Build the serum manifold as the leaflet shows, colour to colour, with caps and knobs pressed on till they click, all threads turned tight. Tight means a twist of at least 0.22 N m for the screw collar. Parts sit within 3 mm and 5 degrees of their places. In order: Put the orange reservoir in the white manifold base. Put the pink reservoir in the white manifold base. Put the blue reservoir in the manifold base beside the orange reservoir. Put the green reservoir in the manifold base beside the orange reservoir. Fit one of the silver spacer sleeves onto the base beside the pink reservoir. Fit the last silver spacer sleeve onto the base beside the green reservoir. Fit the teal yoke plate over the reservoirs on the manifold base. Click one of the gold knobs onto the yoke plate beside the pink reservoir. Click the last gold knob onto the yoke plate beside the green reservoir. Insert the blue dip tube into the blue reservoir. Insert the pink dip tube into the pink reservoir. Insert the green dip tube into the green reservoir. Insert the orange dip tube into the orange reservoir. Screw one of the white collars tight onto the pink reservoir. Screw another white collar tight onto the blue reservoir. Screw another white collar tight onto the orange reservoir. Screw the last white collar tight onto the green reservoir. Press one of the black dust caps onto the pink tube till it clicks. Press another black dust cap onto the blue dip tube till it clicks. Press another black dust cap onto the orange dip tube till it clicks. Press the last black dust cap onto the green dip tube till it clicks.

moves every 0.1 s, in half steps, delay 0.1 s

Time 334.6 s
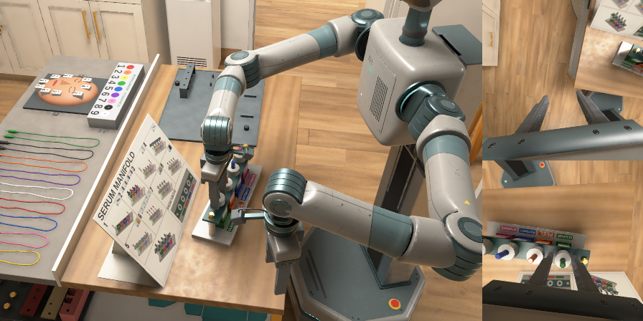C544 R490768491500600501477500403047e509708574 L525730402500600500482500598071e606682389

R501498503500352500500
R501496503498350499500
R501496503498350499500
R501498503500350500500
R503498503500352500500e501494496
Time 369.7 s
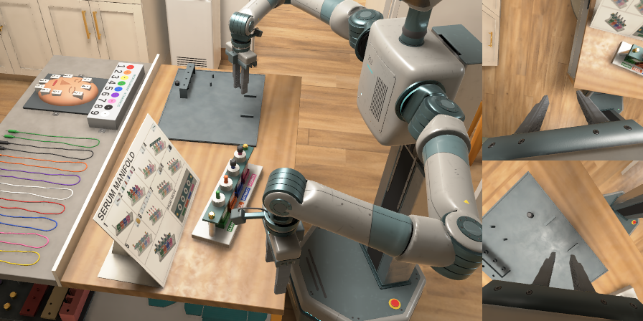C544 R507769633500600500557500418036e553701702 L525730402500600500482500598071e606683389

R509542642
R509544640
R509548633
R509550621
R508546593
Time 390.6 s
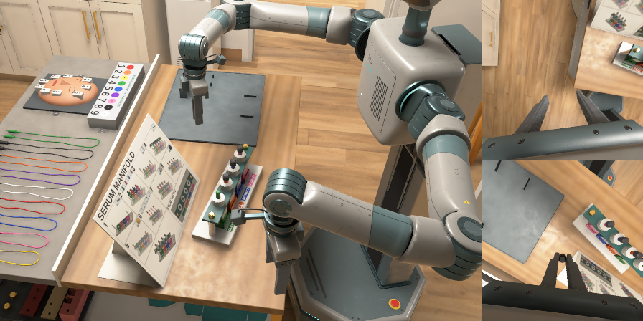C544 R472748559500600501529501404018e504693634 L525730402500600500482500598071e606683389

R541488362
R541490360
R541492362
R541492360
R541494360
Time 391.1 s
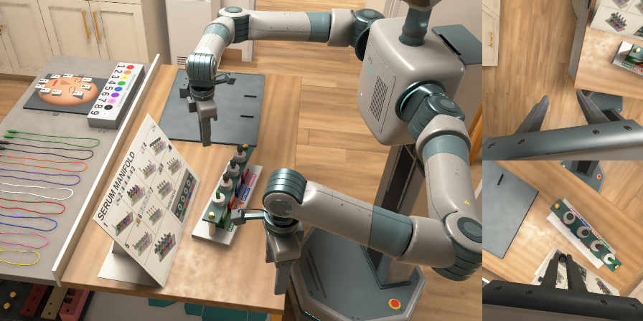C544 R481746528500600501530501404018e501691609 L525730402500600500482500598071e606683389

R541496362
R539498366
R536500375
R530504400
R523506430
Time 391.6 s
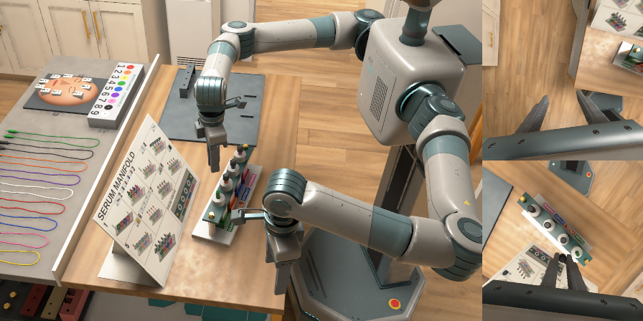C544 R488746500501600501530501404018e505689582 L525730402500600500482500598071e606683389

R514506463
R507502483
hold
hold
hold
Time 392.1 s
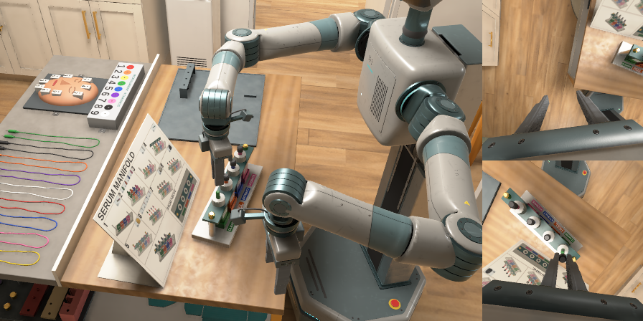C544 R490747491500600500530500404018e508689574 L524730402500600500482500598071e606683389

hold
hold
hold
R502498507
hold
hold
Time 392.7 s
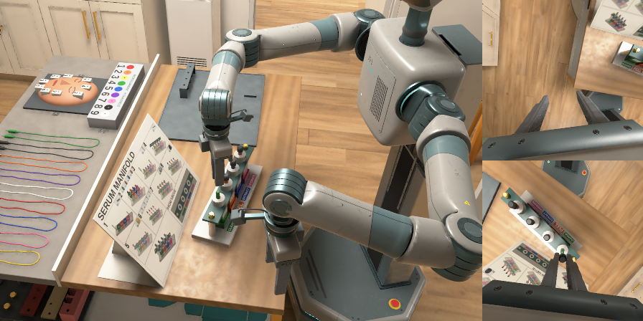C544 R490747490500600500530500404018e508689573 L525730402500600500482500598071e606683389

hold
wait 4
R501514503
R501532503499500502500
R501548503
R501552503
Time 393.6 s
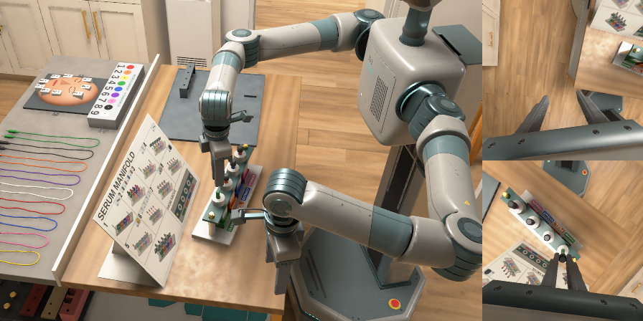C544 R490749491500600500530500404018e508690574 L525730402500600500482500598071e606683389

R501546503
R501534503
R501524503
R501520503
R501522503
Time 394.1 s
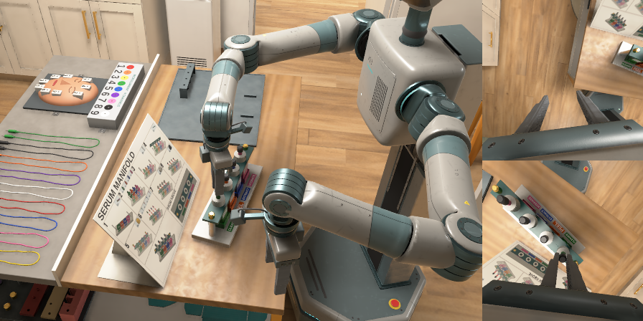C544 R490757491499600500530500404018e508695574 L524730402500600500482500598071e606683389

R501520503
R501520503
R503524503
hold
R503524503
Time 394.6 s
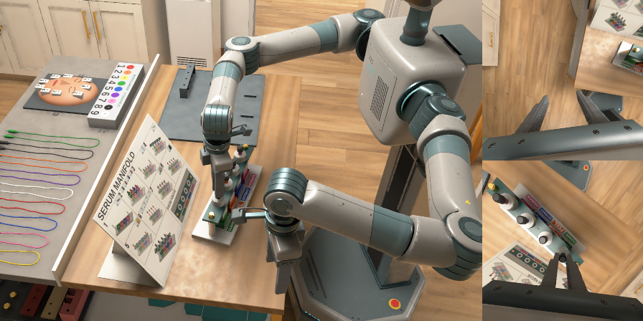C544 R490759491499600500530500404018e508697574 L525730402500600500482500598071e606683389

hold
hold
hold
hold
R503512503
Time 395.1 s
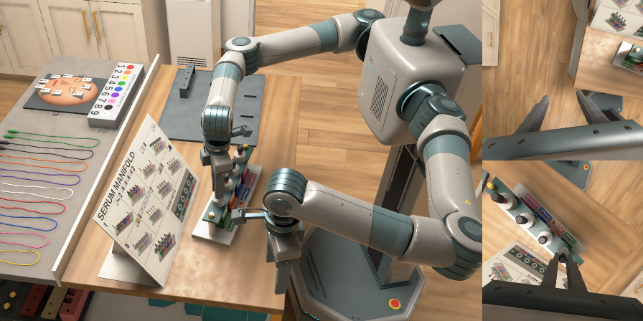C544 R490760491499600500529500404018e508697574 L525730402500600500482500598071e606683389

R503504503
R503498503
R503492503
hold
R503490505
hold
